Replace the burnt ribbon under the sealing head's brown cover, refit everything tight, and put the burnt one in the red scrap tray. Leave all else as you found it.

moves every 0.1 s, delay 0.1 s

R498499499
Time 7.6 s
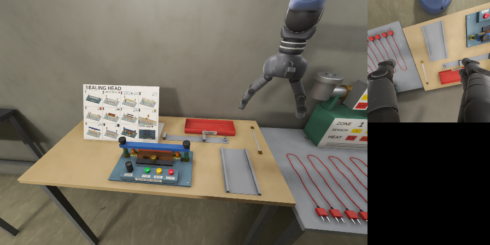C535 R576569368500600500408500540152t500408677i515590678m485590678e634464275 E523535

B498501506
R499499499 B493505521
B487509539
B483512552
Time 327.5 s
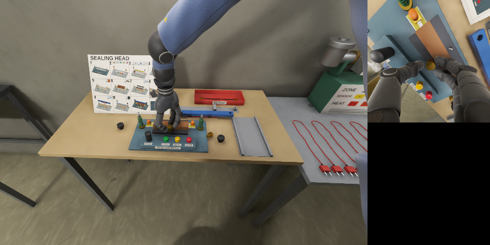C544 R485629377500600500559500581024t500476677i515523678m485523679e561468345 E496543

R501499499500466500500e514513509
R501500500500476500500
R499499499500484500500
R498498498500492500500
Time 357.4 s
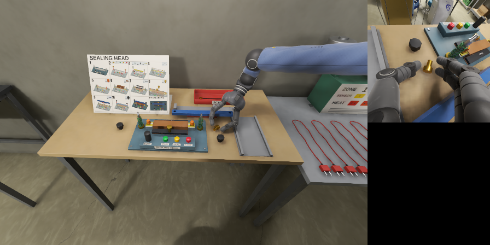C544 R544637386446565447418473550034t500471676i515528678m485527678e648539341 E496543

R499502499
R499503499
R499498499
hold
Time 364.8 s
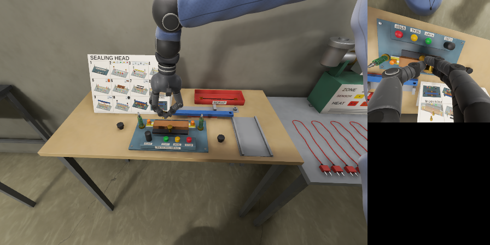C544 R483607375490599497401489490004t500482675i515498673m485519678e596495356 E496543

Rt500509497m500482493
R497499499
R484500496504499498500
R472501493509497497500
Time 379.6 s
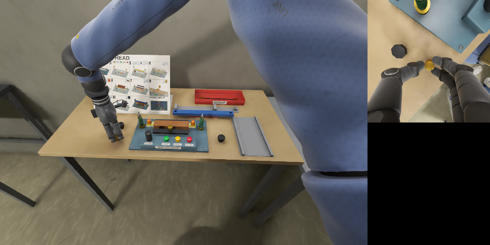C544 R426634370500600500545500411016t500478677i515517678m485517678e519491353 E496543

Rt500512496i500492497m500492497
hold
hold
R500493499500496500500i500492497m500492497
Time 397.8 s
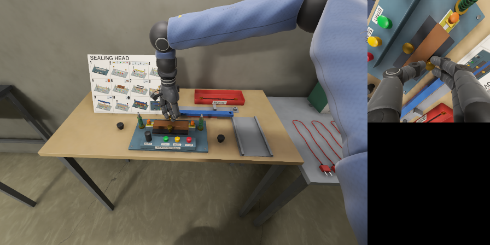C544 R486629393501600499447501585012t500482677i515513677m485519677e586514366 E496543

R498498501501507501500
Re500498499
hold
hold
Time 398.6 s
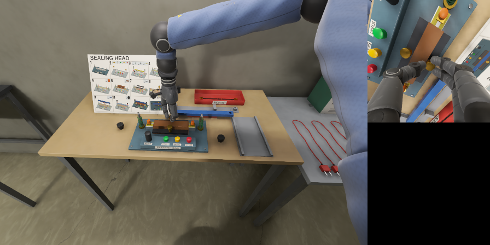C544 R486629393500600499461500592012t500482676i515514677m485519677e586510365 E496543

R499499499500500500500
hold
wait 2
R499498500501497500500i500495499
R498497501501493500500t500505498i500498499m500497499
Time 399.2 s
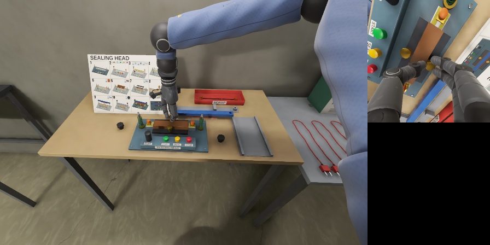C544 R486629393500600499461501592012t500483676i515514677m485519677e586510365 E496543

R499497501500486500500t500499500i500501500m500501500
R499498501500478500500t500498500i500502500m500502500
R499498501501465500500t500498500i500503500m500504500e497490497
R500498501501454500500t500498499i500504500m500504500
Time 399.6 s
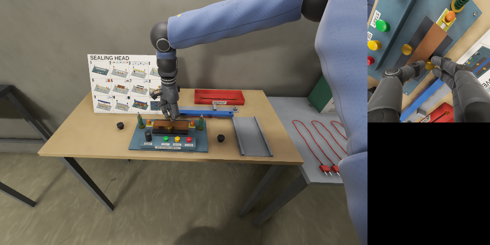C544 R486628394500600499444500583016t500480677i515515678m485520677e585509365 E496543

R500498501500449500500m500501500e494486496
R499499500500449500500m500498500
R499499500500449500500e493487496
R499499500500449500500
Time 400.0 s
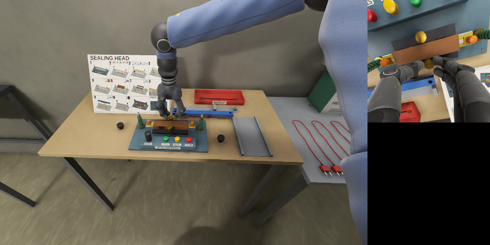C544 R487628394500600500404500528021t500477676i515519678m485522677e583503363 E496543

R499498501501449500500e491485495
R498499500500449500500
R498498500500449500500e490486495
R498500500500449500500
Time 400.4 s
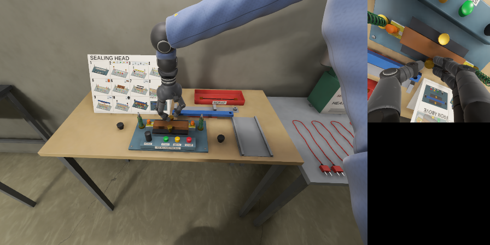C544 R486628395500600500410500455020t500477676i515519678m485521677e580496361 E496543

R498499500501449500500e490485494
R498499499500449500500
R498498499500449500500e488484493
R498499500500449500500i500498499
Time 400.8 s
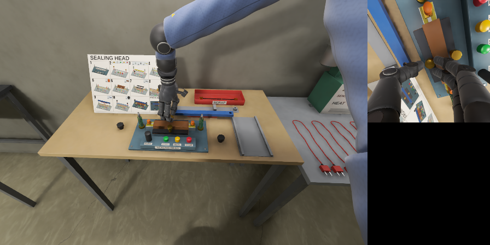C544 R486628395500600500464500407021t500477676i515520678m485521677e575490358 E496543

R498499499500449501500e487485493
R498499498500447501500
R498499499501447500500i500496499
R498499498501446500500i500496499e483485491
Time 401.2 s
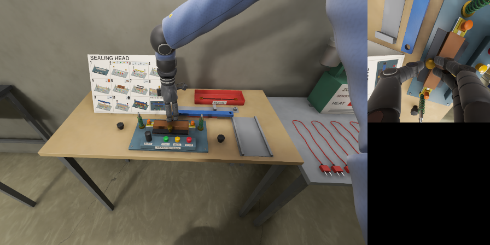C544 R486629395500600499538500407021t500477676i515521678m485521677e570482354 E496543

R497499498500446500500
R498498498500446501500i500495498e483485490
R498498497500447501500
R499498497500447500500i500494498
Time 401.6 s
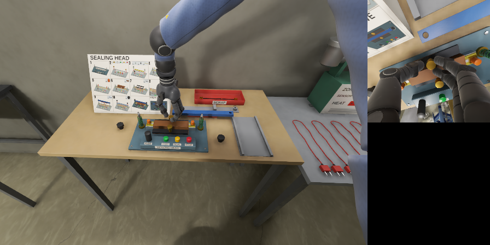C544 R485628395500600500592500461021t500477676i515521678m485521677e562475350 E496543

R499499497500446500500e480487490
R499499497500446500500
R499499497500447501500i500495499
R500499498500448501500e481489490
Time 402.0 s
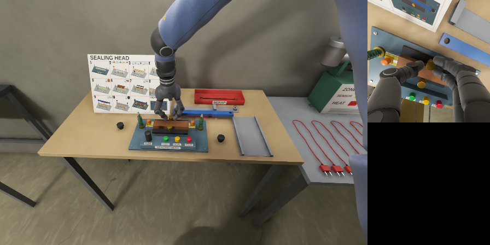C544 R485628394500600500593500537020t500477676i515520677m485521677e554468345 E496543

R501499498500451500500e486493494
R500498498500459500500e504504504
R500499498500468500500e520515514
R500500499500478500500i500498499e522517515
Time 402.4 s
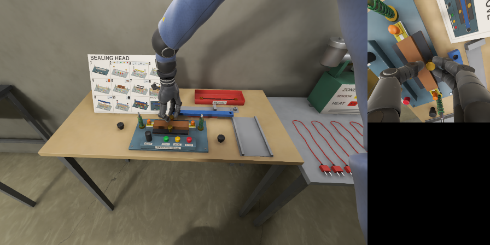C544 R486628394500600500548500588020t500477676i515518677m485522678e551465342 E496543

R500499499500486500500e516514512
hold
R498498499500498500500i500499500
Ri500499500m500499499
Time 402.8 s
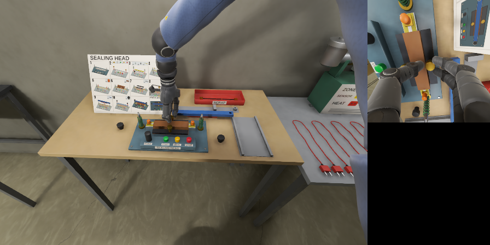C544 R486629393500600500526500597019t500477676i515517677m485521678e557469346 E496543

Ri500500501
R500499499500501500500t500504500i500497501m500501500
R500499499500502500500e506507505
R499499499500503500500i500501501m500502501e509511508
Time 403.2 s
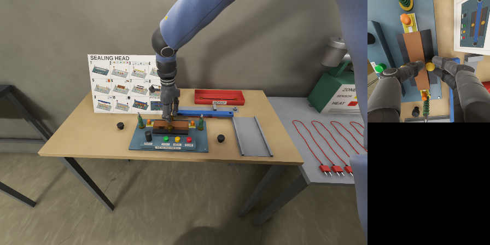C544 R486629394500600500526500597019t500478676i515517678m485522677e557470346 E496543

R499499499500505500500t500504501i500502500e511512509
R499499499500509500500t500501500i500498499m500499500e513516511
R499499499500517499500t500505498i500494498m500495499e516519513
R499499499500527499500t500504498m500496499
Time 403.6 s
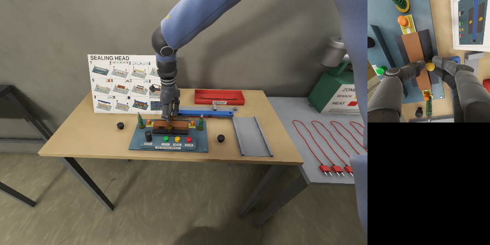C544 R486629394500600500533500594016t500482677i515517678m485523678e562474349 E496543

R498499500500540500500
R498498499500549500500t500504498m500497499
R498499499500552499500t500505498i500495499m500496499e512518510
R498499499500553499500t500506497i500494498m500494498
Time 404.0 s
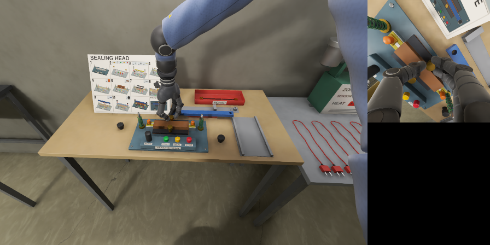C544 R485629394499600500577501564013t500483676i515515678m485522678e569481354 E496543

R498498499500553499500t500507497i500493498m500493498
R498498499500553500500t500508497i500492497m500492497e511519510
R498498499500553500500
R498498498500553500500
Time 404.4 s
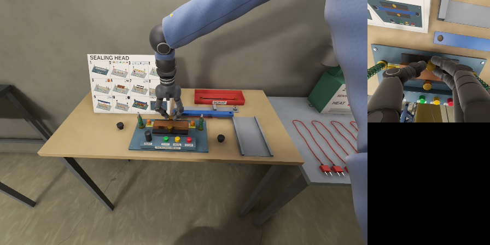C544 R485629395500600500600500493012t500484675i515515678m485522678e574488357 E496543

R498498498500553500500
R498498498500552500500e507517507
R497498498500551500500
R497498497500551500500
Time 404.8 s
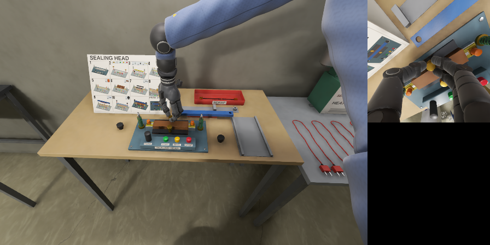C544 R486629395500600500567500425012t500484675i515515678m485521677e578495360 E496543

R497498498499550500500
R496498498499550500500e505516506
R496498498500550500500e504514505
R495498498500551500500e504517506
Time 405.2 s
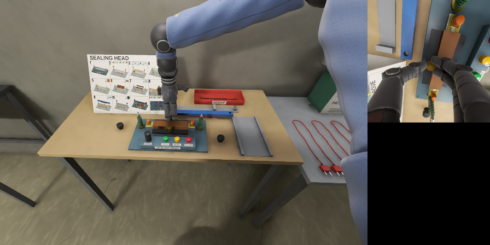C544 R486629395500600500499500400012t500483676i515515678m485521677e582502362 E496543

R495498498500550500500e506518506
R495498499500550500500e506516505
R495498499500550500500m500495498e505516505
R495498499501550501500e505515504
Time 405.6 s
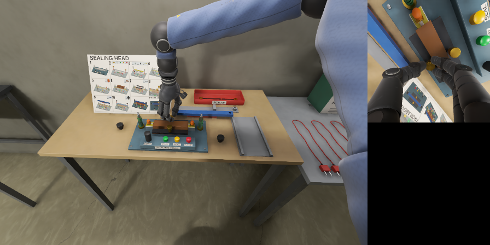C544 R487629395501600500432500426012t500483676i515514678m485520677e584508365 E496543

R495498500501551501500
R495497500500551500500
R496498501500550500500e503515504
R496498501500550500500m500497499e504512503
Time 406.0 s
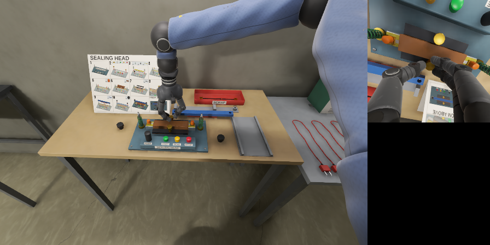C544 R487629394501600500400500491012t500482676i515513678m485519676e586514367 E496543

R496497500501550501500e504513503
R496498500501550501500e504514503
R497498500501547500500e501504501
R497498500500540500500e495483496
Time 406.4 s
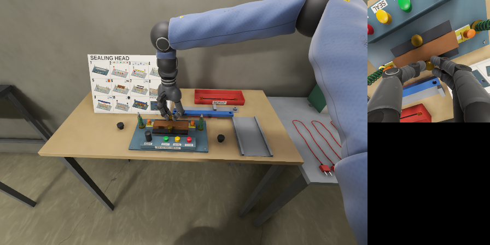C544 R487629394500600500420500559012t500481676i515513677m485519676e588519368 E496543

R497498500500530500500e492470493
R498497500500520500500e494476494
R498498501501512500500t500511496i500495498m500497500
hold
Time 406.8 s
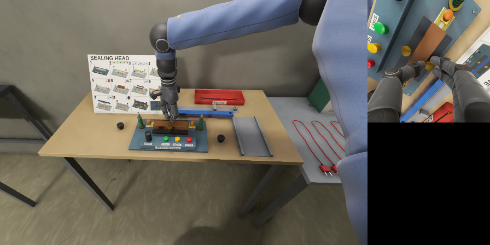C544 R486629393501600499455501589012t500481676i515513677m485519676e585511366 E496543

R499498500500501501500
hold
hold
R499499499500500500500
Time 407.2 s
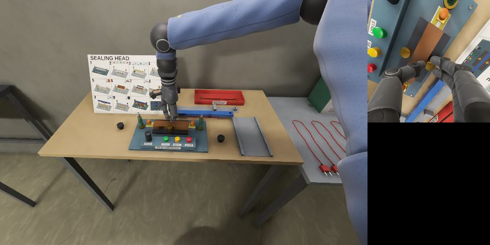C544 R486629393500600499459501591012t500482676i515513677m485519677e586511365 E496543

hold
Rt500511496i500494498m500495499
hold
R499499499500500500500
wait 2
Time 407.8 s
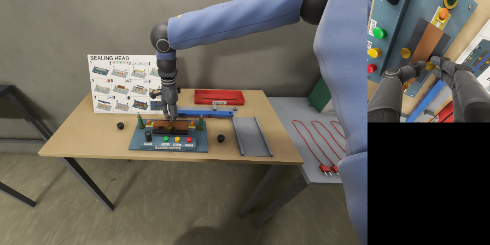C544 R486629393500600499460501592012t500482676i515513678m485520677e586511365 E496543

hold
R499499500501497500500t500508497i500495498m500496499
R498498501501494500500t500503499i500498500m500499500
R499498501501487500500t500499500i500501500m500501500
R499499501500478500500t500498500i500502500m500503500
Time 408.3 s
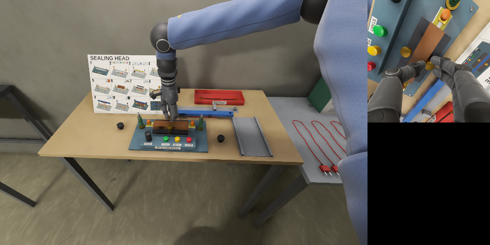C544 R486629393500600500454500589013t500481677i515513678m485520677e586511365 E496543

R500499501500466500500t500498500i500504500m500504500e496492498
R500498501500455500500t500498499i500504500
R500498500501450500500m500501500e495486496
R499499500501449500500m500498500
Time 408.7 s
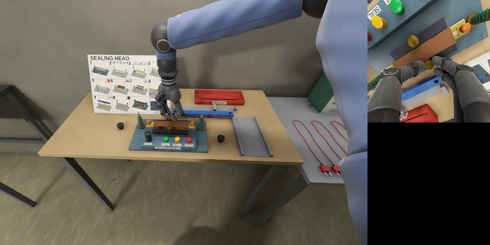C544 R487629394500600500415500553021t500477676i515517678m485523677e585507364 E496543

R499498500500449500500e492487496
R499499500500449500500
R499499501500449500500e492485495
R499499501500449500500
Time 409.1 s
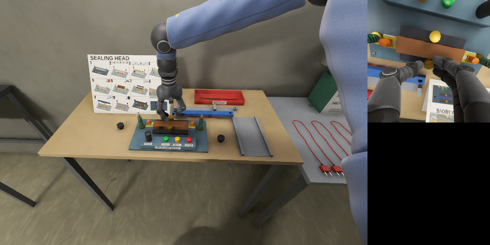C544 R487629395500600500402500482020t500477676i515518678m485521677e582501362 E496543

R498498500500449500500e490485495
R498499499500449500500
R498499500501449500500e490485494
R498499500501449500500
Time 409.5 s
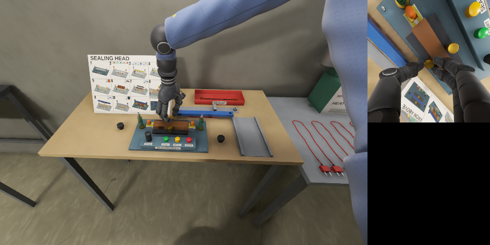C544 R486629395500600500440500420021t500477676i515519678m485521677e578494360 E496543

R498498499500449500500i500498499e488485494
R498498499500449500500i500497499
R498499499500449500500e487485493
R498499499500448500500i500496498
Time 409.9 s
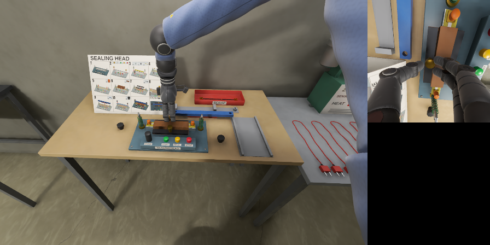C544 R486629395500600500510500400021t500477676i515521678m485521677e573487357 E496543

R498498499500447501500i500495498e486485492
R498498499500447501500
R498499498500446500500i500494498
R498499498501446500500e482485491
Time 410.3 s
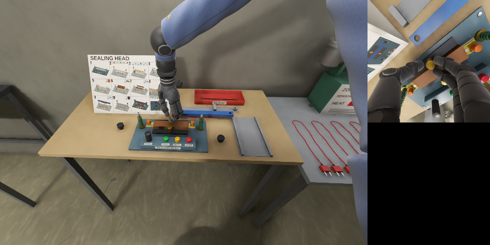C544 R485629395500600499576500435021t500477676i515520678m485521677e567480353 E496543

R498499497500447501500i500494498
R498498497500447501500i500494499e483485490
R499499497500446500500
R499499497500447500500i500493499
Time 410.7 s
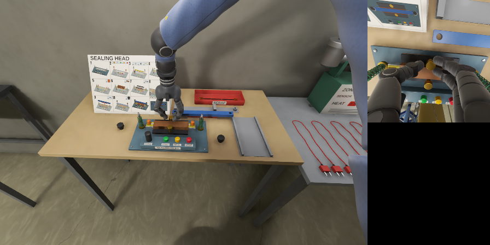C544 R485629394500600500600500508021t500477676i515519678m485521677e560473348 E496543

R499499497500447501500e481488489
R500499497500447501500
R500499497500449500500e487493493
R500498498500458500500i500496498e506505505
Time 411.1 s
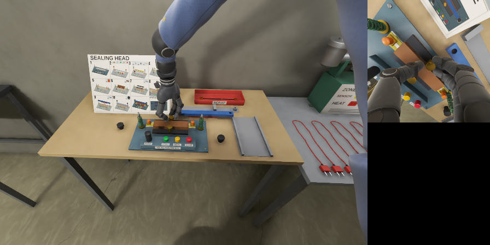C544 R485629394500600500566500575020t500477676i515517678m485521678e551466343 E496543

R500499498500468500500e519514513
R500499499500479500500i500497498e522516514
R499499499500488500500i500498499e516514511
R499499498500495500500
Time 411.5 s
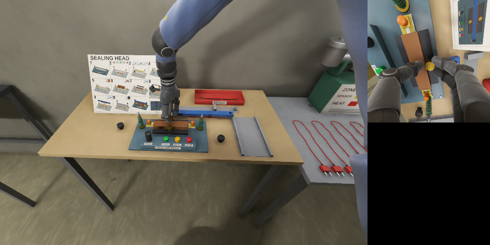C544 R486629394500600500529500596019t500477676i515516677m485521678e556468345 E496543

Ri500499500
Ri500500501
R499499499500500500500
Rt500503501i500501501m500501501
R499499499500501500500i500502500m500501500e505507506
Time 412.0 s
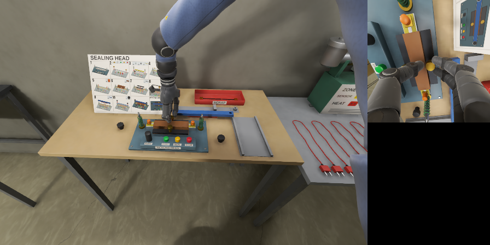C544 R486629394500600500527500596020t500477676i515516678m485522678e558470346 E496543

R499499499500503500500t500504500i500502500e509511509
R499499499500505500500t500505500e511513509
R499499499500510500500t500505500e514517511
R498498499500518500500t500501500i500499500m500499500e521525516
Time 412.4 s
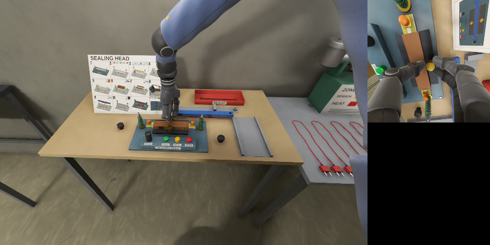C544 R486629394500600500530500595017t500481676i515518678m485523678e561473349 E496543

R498499500500529500500t500508496i500493498m500493498
R499499500500540499500t500515492i500487495m500486495
R498499500500548499500t500519490i500485494m500484494
R498498500500550499500i500487495
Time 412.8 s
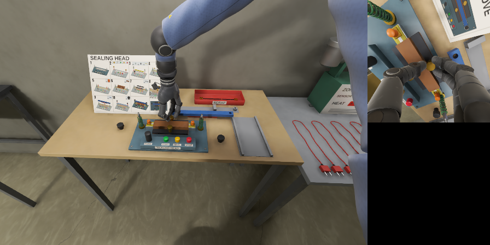C544 R485629394500600500565500576012t500484676i515516677m485521677e569481354 E496543

R498498500500551500500t500518492i500486495m500485495
R498498499500551500500
R498498499500551500500e509517508
R498498499500551500500
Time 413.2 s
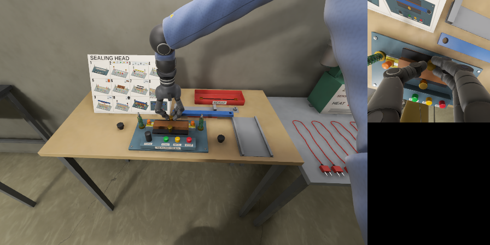C544 R485629394500600500599500512011t500485675i515515677m485521677e574489357 E496543

R498498498500551500500
R498498498500551500500
R498498498500550500500e506517507
R498498497500550500500
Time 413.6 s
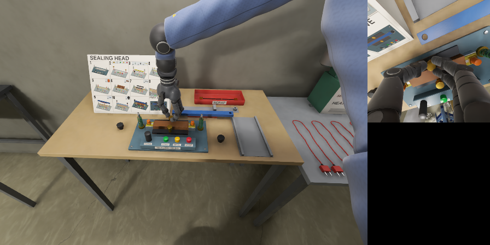C544 R485629395500600500581500442011t500485675i515515677m485521677e578496360 E496543

R497498497500551500500
R497498497499549500500e506519507
R496498497499546500500e501508503
R496498498500546500500e501505502
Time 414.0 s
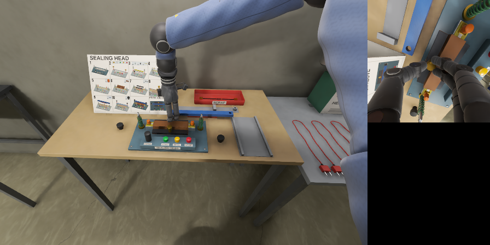C544 R486629395500600500522500402010t500485676i515515677m485520677e582502363 E496543

R495497498500548500500e504511504
R495497498500550501500e506516505
R495498498500550501500e506517505
R495497498500551500500e505516505
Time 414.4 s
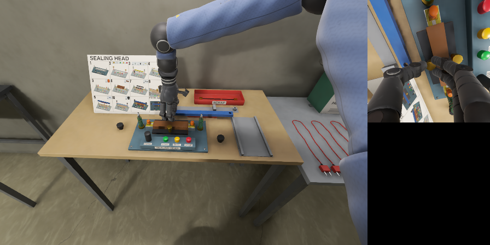C544 R487629395500600500454500411010t500484676i515515677m485520677e583506364 E496543

R494497499500551500500e504516505
R494498499500550500500e504513504
R495497500501546501500e500498499
R495497500501541501500e498493498
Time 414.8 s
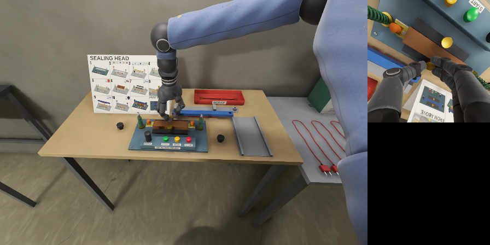C544 R487629394501600499406500465010t500483676i515513677m485518677e585511366 E496543

R495497500500536501500e498493498
R495497501500532501500
R496497501500531500500e500503501
R496497501501531500500e497493498
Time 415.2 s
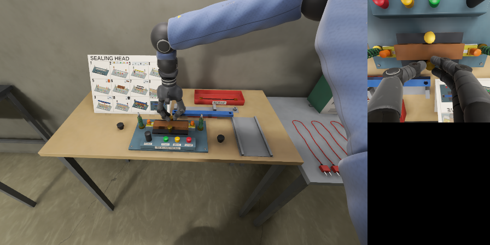C544 R487629394500600499402501519010t500483676i515513677m485518677e585509365 E496543

R496497501501531501500e497491497
R496497501501531501500e501500500
R497497501500531501500e504508502
R497497501500531501500
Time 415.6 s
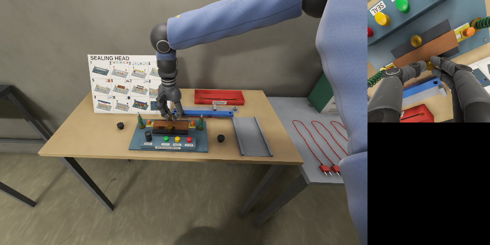C544 R487629394501600500420501560010t500483676i515513677m485518677e584507365 E496543

R497497500501531500500
R497497500501529500500
R497497501501518500500
hold
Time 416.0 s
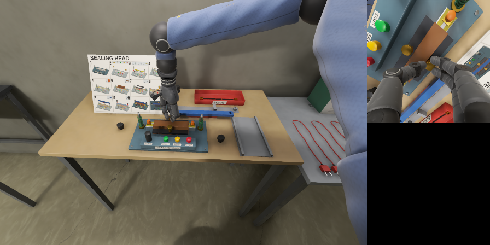C544 R486629393500600499453501588010t500483676i515513677m485518677e586512366 E496543

hold
R499499499500500500500
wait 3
R499499499
hold
hold
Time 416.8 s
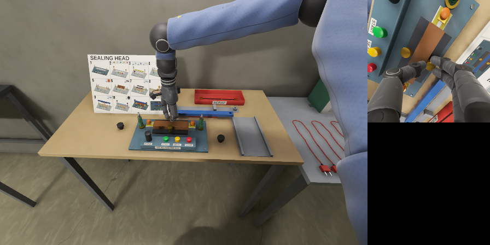C544 R486629393501600499459501591010t500483676i515513677m485519677e586512366 E496543

hold
Ri500489495
R498498500500498500500t500509497i500495498m500494498e499496499
R498497501501495500500t500499500i500500501m500500501e497492498
R498497501501488501500t500499500i500502500m500502500
R499498501500479501500t500498500i500503500m500503500e499494498
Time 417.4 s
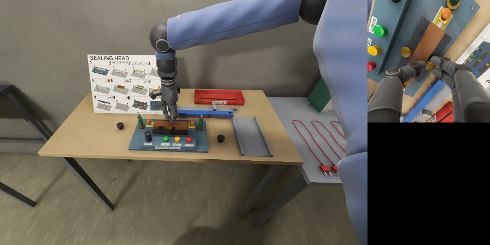C544 R486629393501600500455501589012t500482676i515514677m485519677e585510365 E496543

R500499501500466500500t500498499i500504499m500504499
R500498501501455500500m500502500e495487496
R499499500500449500500i500502500m500499500
R499498500500448500500e494485495
